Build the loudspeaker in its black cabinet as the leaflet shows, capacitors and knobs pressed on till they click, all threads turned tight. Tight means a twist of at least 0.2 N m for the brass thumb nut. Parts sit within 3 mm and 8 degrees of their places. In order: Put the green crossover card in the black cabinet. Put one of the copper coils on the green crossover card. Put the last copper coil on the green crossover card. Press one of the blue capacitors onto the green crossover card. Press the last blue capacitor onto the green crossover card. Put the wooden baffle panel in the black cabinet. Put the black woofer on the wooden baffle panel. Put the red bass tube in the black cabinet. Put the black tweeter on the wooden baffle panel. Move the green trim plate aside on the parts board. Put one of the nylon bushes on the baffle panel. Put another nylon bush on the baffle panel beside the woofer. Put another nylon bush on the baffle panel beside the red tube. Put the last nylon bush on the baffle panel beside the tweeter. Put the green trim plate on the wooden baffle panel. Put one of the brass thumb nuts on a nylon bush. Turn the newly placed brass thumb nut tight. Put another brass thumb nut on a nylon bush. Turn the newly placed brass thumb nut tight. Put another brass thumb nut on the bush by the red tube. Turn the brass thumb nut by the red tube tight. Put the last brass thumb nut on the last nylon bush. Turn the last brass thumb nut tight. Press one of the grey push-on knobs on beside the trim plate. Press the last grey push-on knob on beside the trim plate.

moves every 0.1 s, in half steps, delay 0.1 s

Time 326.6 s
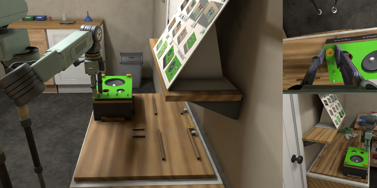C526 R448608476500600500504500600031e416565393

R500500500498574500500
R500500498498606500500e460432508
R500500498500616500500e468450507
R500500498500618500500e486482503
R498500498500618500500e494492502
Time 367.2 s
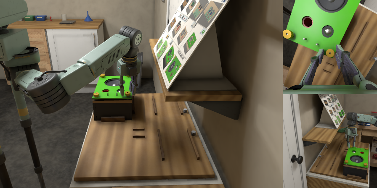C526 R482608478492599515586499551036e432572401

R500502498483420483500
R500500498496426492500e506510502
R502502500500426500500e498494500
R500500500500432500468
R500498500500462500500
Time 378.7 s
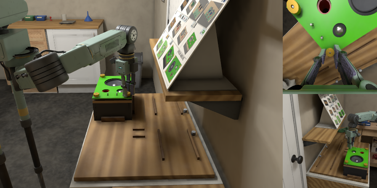C526 R482609477500600500572500569024e430557405

R500500500500616500500e494486502
R500500500500616500500e500500500
R500500500500616500500e498494502
R502500500500618500500e502504500
R502500500500618500500e500500500
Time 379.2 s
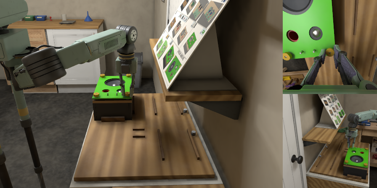C526 R482609478500600500598500481024e429556405

R502500500500616500500e504508500
R502500500500616500500e500498500
R502500500500616500500e502502500
R502500498500618500500e498494502
R502500498500616500500e502502502
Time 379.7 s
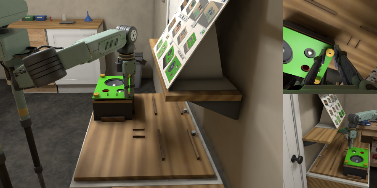C526 R482609478500600500532500405024e429556405

R500500498498618500500e498494502
R500500498498618500500e502502500
R500500498500616500500e502504500
R500500498500614500500e502502500
R500500498500616500500e500500500
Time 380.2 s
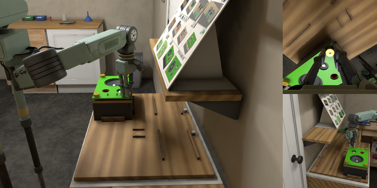C526 R482609478500600500433500426024e429557405

R500500498500618500500e500500500
R500500498500616500500
R500500498500608500500
R500500498500568500500e490476506
R500500500500526500500
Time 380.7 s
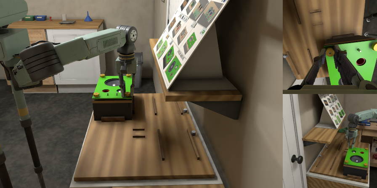C526 R482609478500600500401500517024e428553405

hold
hold
R500500500498496500510
R500498500498484500508
R500498500500446500500
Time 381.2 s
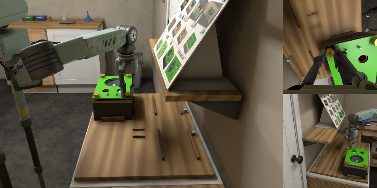C526 R482609477500600499402500520025e428552406

R500500500500408500500
R500502500500390500500
R500500500500384500500e520550493
R500500500500382500500
R500500500500384500500e516534499
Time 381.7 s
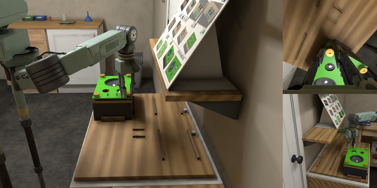C526 R482609477500600500422500438032e431561404

R500500502498382500500e506508502
R500500500498384500500
R500500500500382500500e498496500
R500502500500384502500
R498500500500384500500e496490500
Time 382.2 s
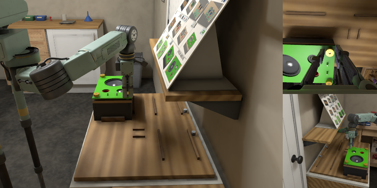C526 R483609477500600500516500401032e433565404

R500500500500382500500
R500500498500384500500e500500500
R500500500500384500500e498496500
R500500500500386500500e496492500
R498500500500386500500e498498500
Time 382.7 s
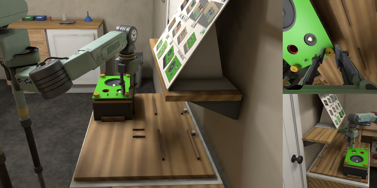C526 R482609477500600500594500466032e433565404

R500500500500384500500e504508500
R500500500500382500500e500498500
R500500500500384500500
R500500498500382500500e498496500
R500500500500382500500e500500500
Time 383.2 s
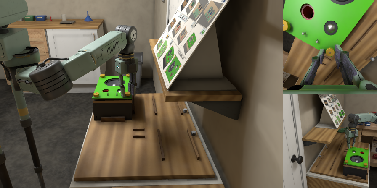C526 R482609477500600500576500565032e433566404

R500500500498392500468e496486502
R500500500500436500500e494484502
R502500500500490500500
R500500500500550500500
R500500500500592500500
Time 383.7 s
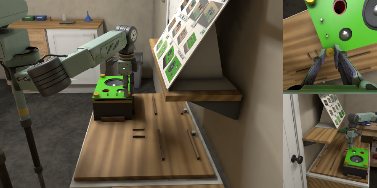C526 R482609477500600500532500595024e432563404

R500500500500612500500
R500500500500616500500e490478502
R500500500500616500500e494488502
R500500500500616500500e502504500
R500500500500618500500e500498500
